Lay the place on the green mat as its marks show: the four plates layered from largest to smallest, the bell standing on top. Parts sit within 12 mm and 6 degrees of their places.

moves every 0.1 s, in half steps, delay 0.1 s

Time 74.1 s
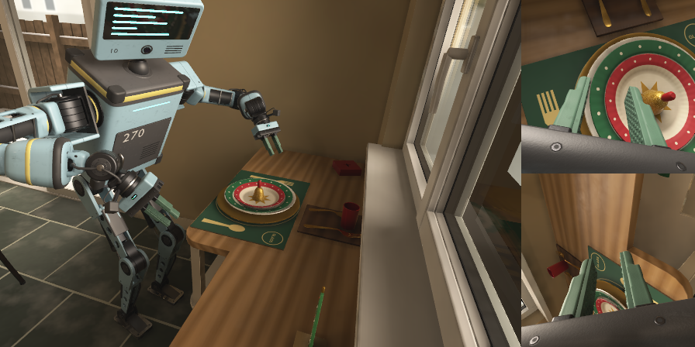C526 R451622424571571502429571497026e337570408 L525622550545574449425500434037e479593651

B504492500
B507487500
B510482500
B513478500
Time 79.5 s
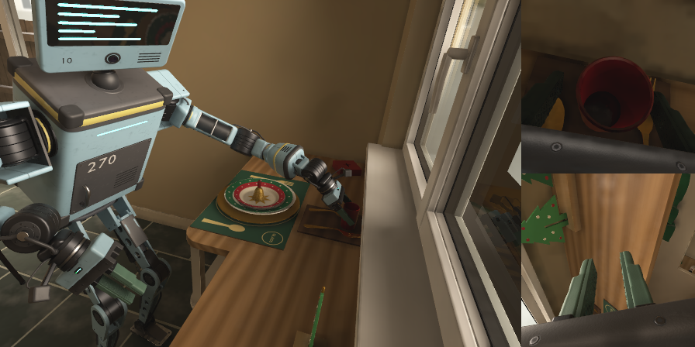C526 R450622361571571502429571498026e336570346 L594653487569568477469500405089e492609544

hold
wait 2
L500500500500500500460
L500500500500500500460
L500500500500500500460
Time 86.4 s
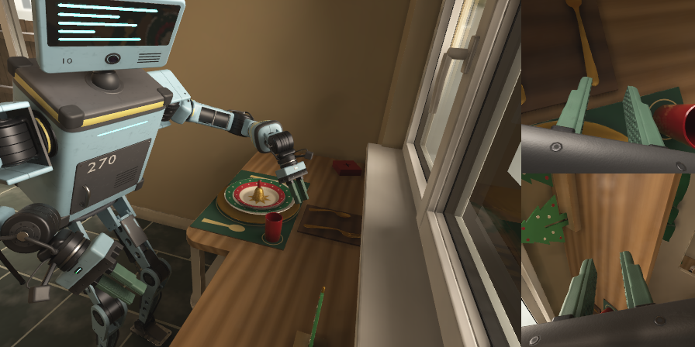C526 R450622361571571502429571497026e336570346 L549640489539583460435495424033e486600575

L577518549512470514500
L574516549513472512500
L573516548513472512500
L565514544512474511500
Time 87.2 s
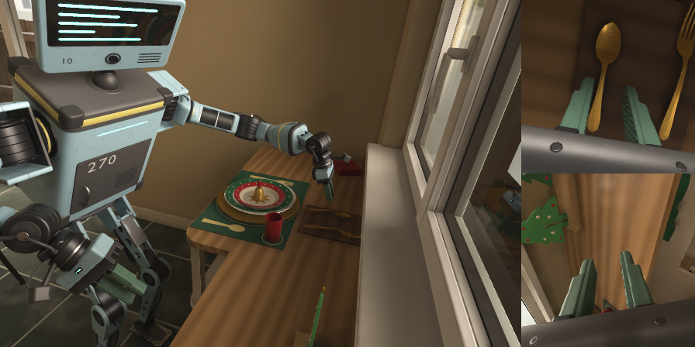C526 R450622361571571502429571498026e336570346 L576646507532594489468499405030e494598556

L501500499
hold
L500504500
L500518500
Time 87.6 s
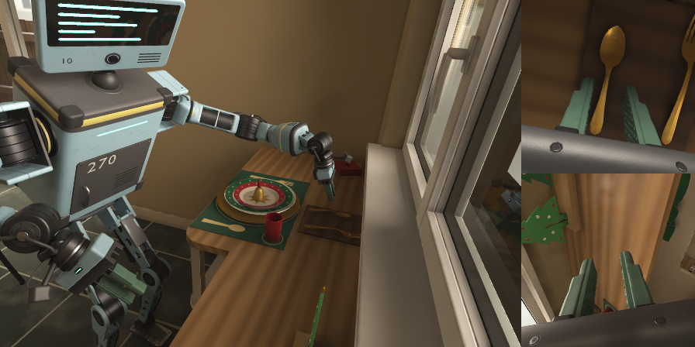C526 R450622361571571502429571498026e336570346 L577646508532594489469500405030e494598555

L497534500
L497544500
L500546500
L501540499
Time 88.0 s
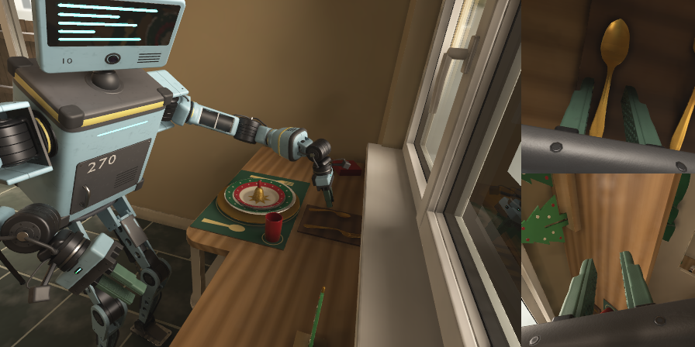C526 R450622361571571502429571498026e336570346 L577654508532594490469500405030e494600555

L504534498
L507526498
L507522498
L504512498
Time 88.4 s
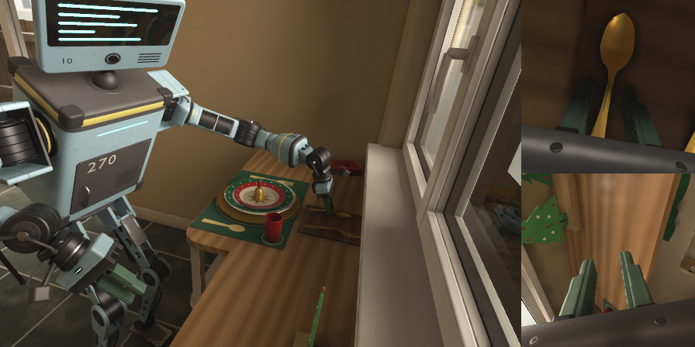C526 R450622361571571502429571498026e336570346 L578661507532594489469500405030e493603552

hold
hold
L500500500500498500470
hold
L500500500
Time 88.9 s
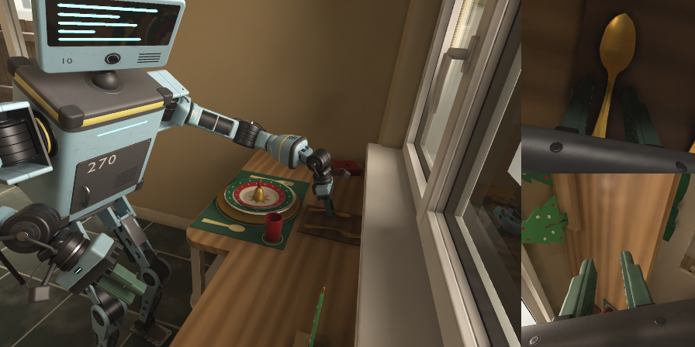C526 R450622361571571502429571498026e336570346 L578662507532594490469500405028e493603551

hold
hold
hold
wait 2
L494472500
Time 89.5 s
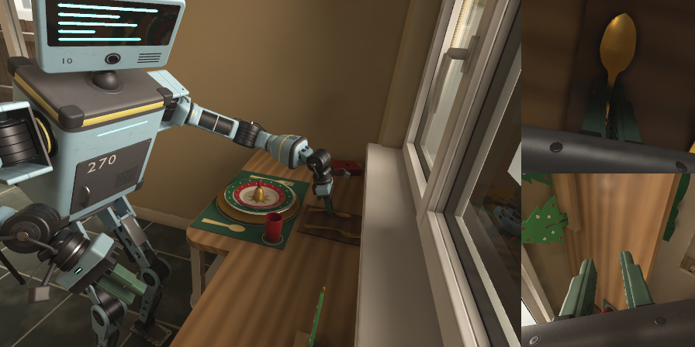C526 R450622361571571502429571498026e336570346 L578662507532594490470500405005e493603551

L487444499
L470422494
L449418488
L427432482499500501500
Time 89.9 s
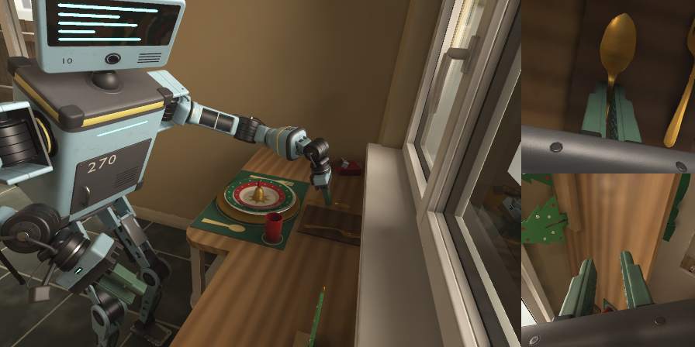C526 R450622361571571502429571498026e336570346 L573649506533594490470500405005e493600556

L407458477
L396482475
L391494473
L391500473e484498535
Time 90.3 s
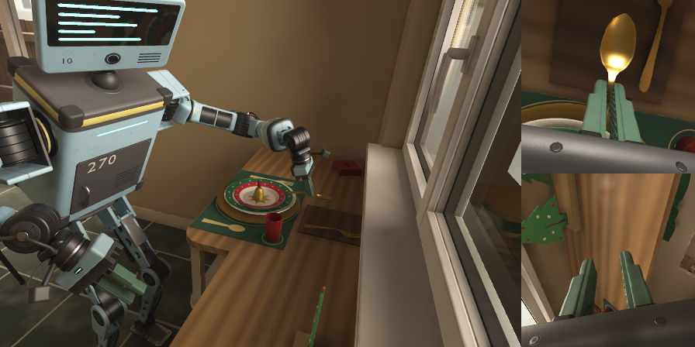C526 R450622361571571502429571498026e336570346 L550640500533594489470500405005e489599570

L390502475
L390504475
L390504475
L391502473
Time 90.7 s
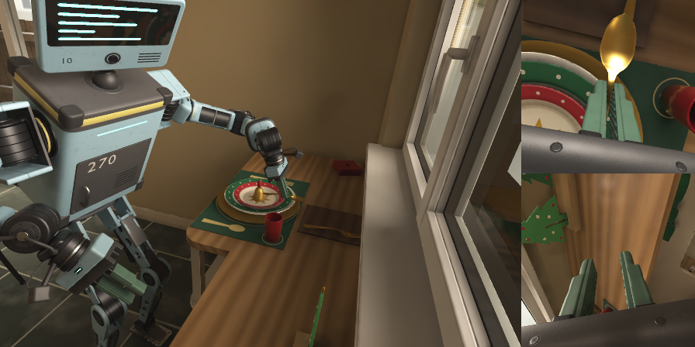C526 R450622361571571502429571498026e336570346 L529640495533594489470500405005e487599574

L391502473
L391504473
L391506473
L396518475499500501500
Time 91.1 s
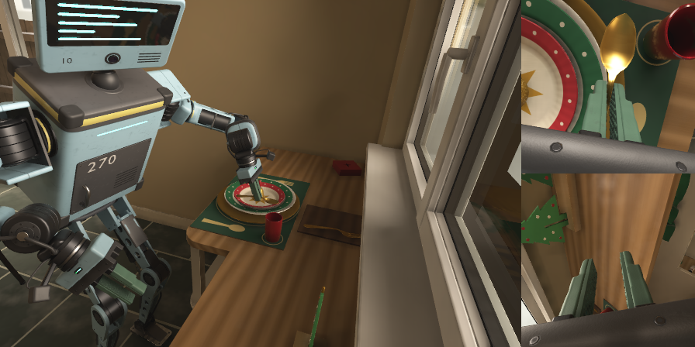C526 R450622361571571502429571498026e336570346 L502641489532594490470500405005e486605570

L403534476
L414550478
L427558482
L444550487
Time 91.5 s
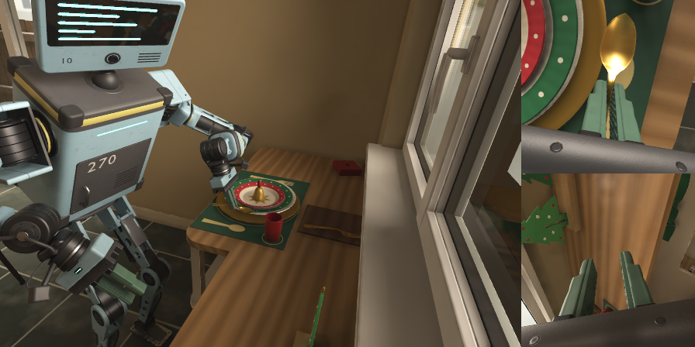C526 R450622361571571502429571498026e336570346 L485649484532594489470500405005e485612565

L464532492e492520488
L484516496
L496506499
hold
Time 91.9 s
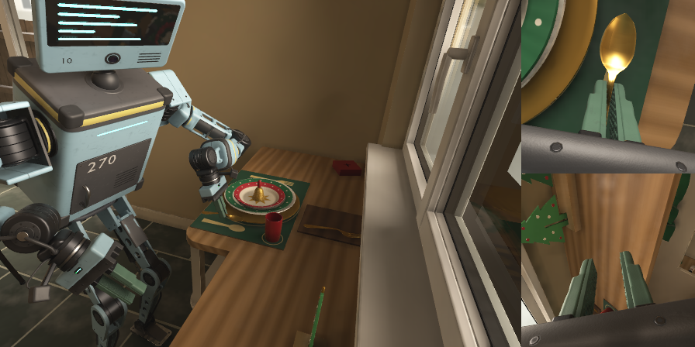C526 R450622361571571502429571497026e336570346 L478656483532594489470500405005e483618562

hold
L503516497500498500500
L507532495
L506536497503500500500
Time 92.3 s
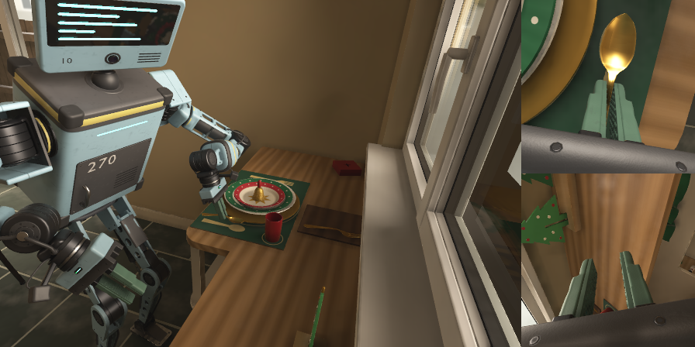C526 R450622361571571502429571498026e336570346 L479659482532594490471500404005e482619562

L501530499
L499516499500500500500
L500504500
hold
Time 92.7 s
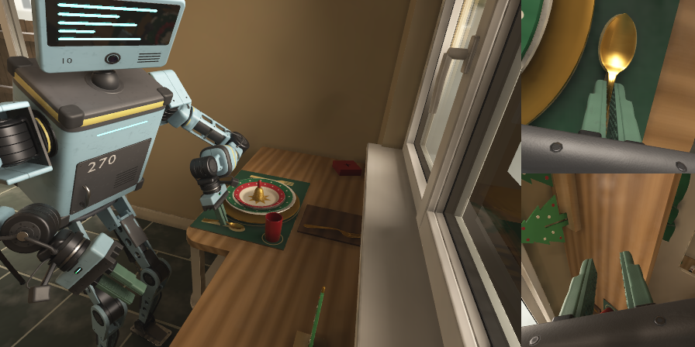C526 R450622361571571502429571498026e336570346 L479663482532594491470501405005e481620562

hold
L501504501500500500515
hold
L500502500
hold
L500490500
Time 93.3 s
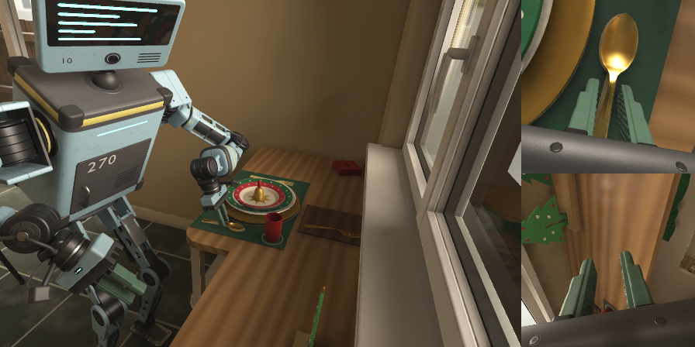C526 R450622361571571502429571498026e336570346 L479663482532594491470501405020e481620562

L500472500
L500452500e519476491
L497438500e535456486
L497442503e538448486
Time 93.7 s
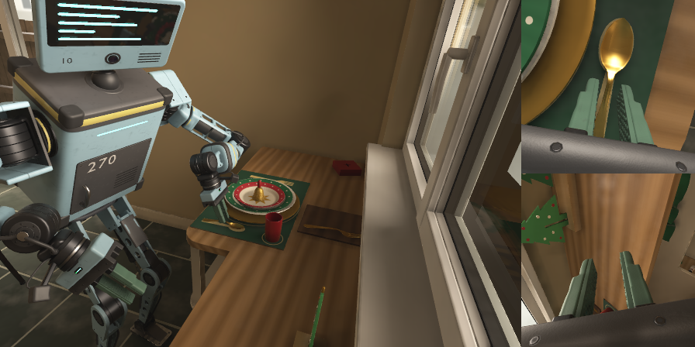C526 R450621361571571502429571497026e336570346 L479656482532594490470500405020e485615560

L496456502e529454489
L499474501e518468492
L499490501
hold
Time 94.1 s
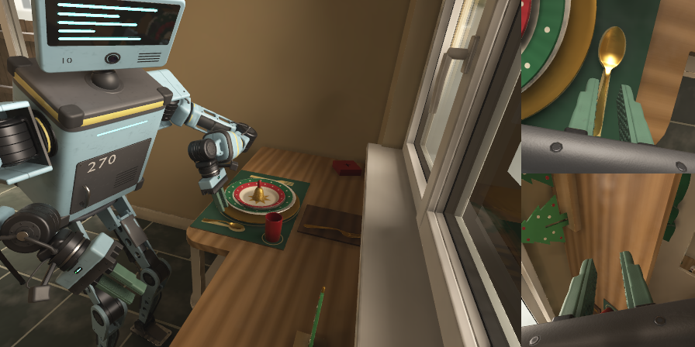C526 R450621361571571502429571497026e336570346 L479647482533594490470500405020e489608558

hold
hold
L525494499
L551488498500500497504
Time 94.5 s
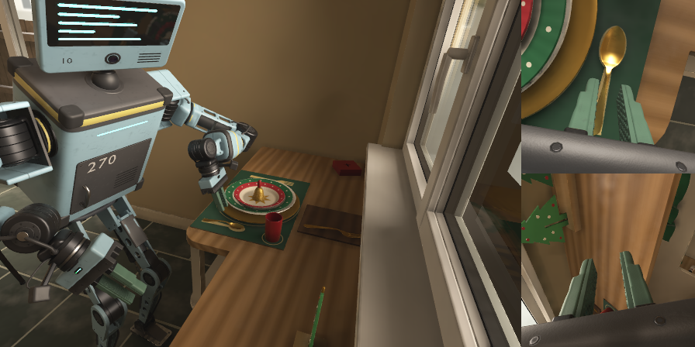C526 R450622361571571502429571498026e336570346 L480647482532594490470501405020e490607559

L576484497498500496500
L595480495498500496500
L606476494498498493500
L609480494498500493503
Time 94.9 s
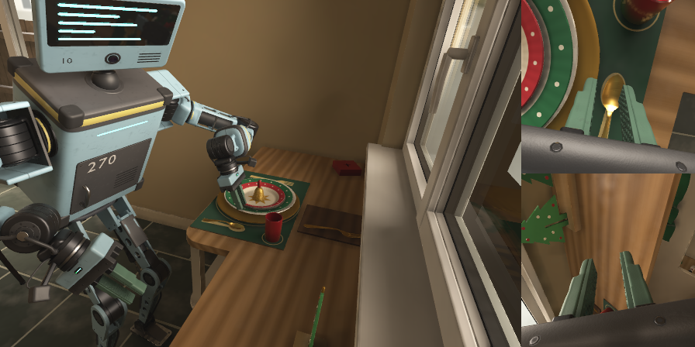C526 R450622361571571502429571498026e336570346 L497643482535593490471501404024e490603562

L610484495498500493500e507474507
L612488497498500493500e507476501
L610492495497500494500
L612498494497500494500
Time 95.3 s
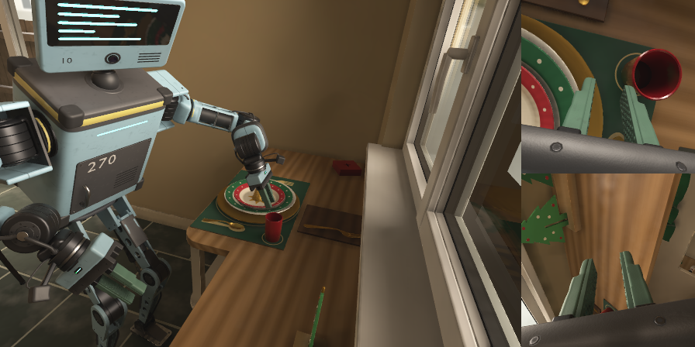C526 R450621361571571502429571497026e336570346 L525639481540591488471500404027e492597563

L610506495498500493500
L612508494498500493503
L610512493498500493500
L607518493498498493500
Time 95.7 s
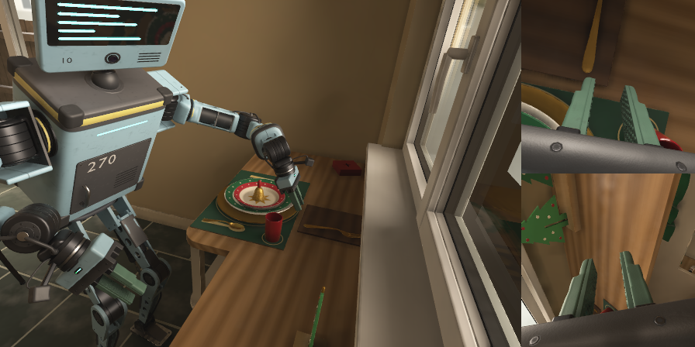C526 R450622361571571502429571498026e336570346 L550641480543589487471501404030e494597557

L603520494498498493500
L595520495498500493500
L572516496
L548512495
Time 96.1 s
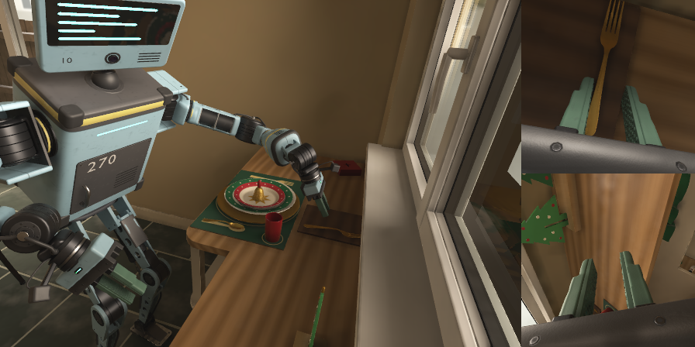C526 R450622361571571502429571498026e336570346 L568645479546588487472501404030e496597549

L522504496500500497500
L506502497
hold
hold
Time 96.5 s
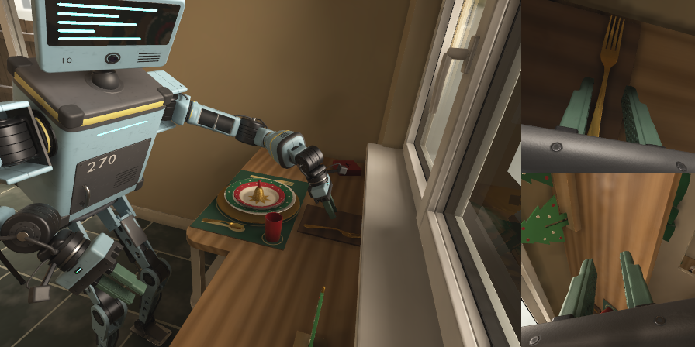C526 R450622361571571502429571497026e336570346 L573646479547587487472501404030e496597545

L499518501
L499536501
L499544501499500499500
L500544500
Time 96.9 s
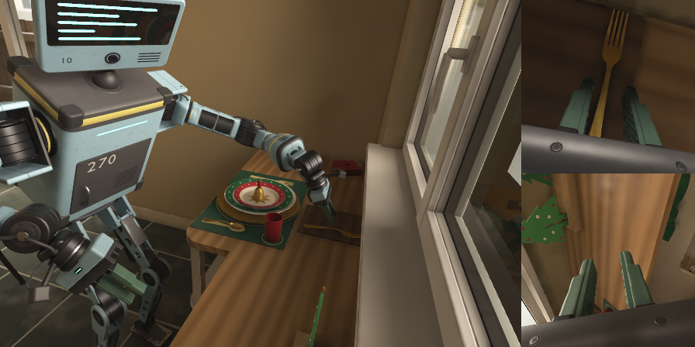C526 R450622361571571502429571498026e336570346 L573651479548587487472501404030e496599544

L506540500
L508532497
L508524497
L508520497
